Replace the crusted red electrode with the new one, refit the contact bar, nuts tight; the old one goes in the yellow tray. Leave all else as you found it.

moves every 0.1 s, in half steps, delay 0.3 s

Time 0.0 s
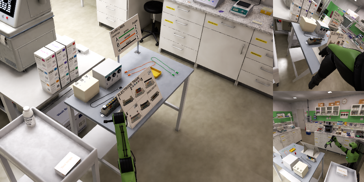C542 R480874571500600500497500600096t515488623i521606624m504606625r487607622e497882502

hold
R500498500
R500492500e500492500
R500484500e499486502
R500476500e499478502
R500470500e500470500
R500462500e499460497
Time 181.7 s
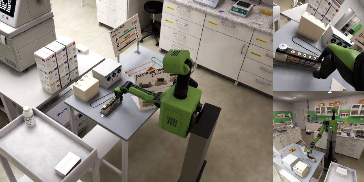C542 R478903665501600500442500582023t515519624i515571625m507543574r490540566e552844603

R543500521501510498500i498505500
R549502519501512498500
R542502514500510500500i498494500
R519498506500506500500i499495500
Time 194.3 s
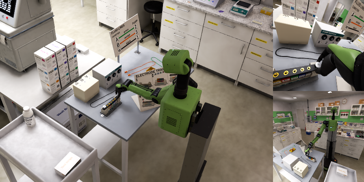C542 R476904674472596494478499598007t511532624i517565625m507545563r490542557e552842606

hold
R504500500
Rt509512497i501487496
Rt503504499i500496499
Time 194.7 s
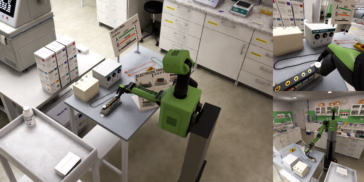C542 R476904674456590496491500600008t511532623i517565626m507545563r490543556e555844605

R504498500t500499500i500501500
Rt500498500i500502500
R504496502t500499500i500499500
R502486501t500498500i500500499
R499474497t501492500i500506499m500499502r500499502
R499456497503500499500t502484501i499516500m500499505r500498506
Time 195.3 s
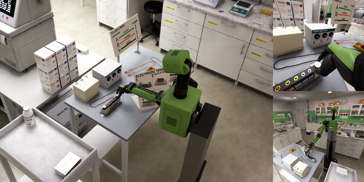C542 R477904674457590496491500600011t511531623i517568626m507545563r490543555e556844605

R501440498504500500500t503485501i499512500m500498507r500497506
R506424501507500499500i499506500m500499507r500498507
R514412504511498496500t502496500i499500500m500500506r500499505
R526402505517492492500
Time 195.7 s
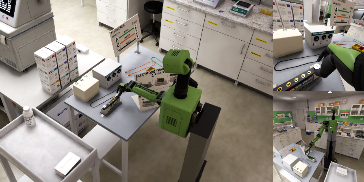C542 R477896674457590498491499600026t512520624i516578626m507544566r490542559e559845606

R537396505523488488500r500500502
R546394509526486481500m500500501
R554396512527486473500t500497500i500502500
R561404515524488460500
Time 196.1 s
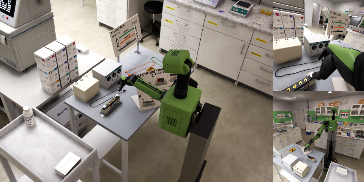C542 R482876675461592506487488599033t515514624i515580626m507543573r490540565e568844609

R567414520518488449500i500502500
R568434525505490437500
R571454528493492431500
R566476529479494432500
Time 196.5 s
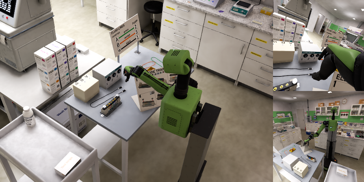C542 R495854679482596521473475593036t515512624i515582626m507543574r490540566e574838617

R562492527471494437500
R550502521471494452500
R533506514475494467500
R517504505486496483500
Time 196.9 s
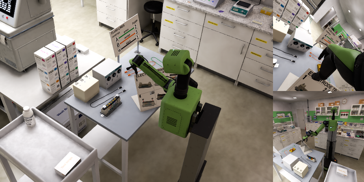C542 R511846685529595513460499592037t515511624i515582626m507543574r490540566e565830625

hold
hold
hold
hold
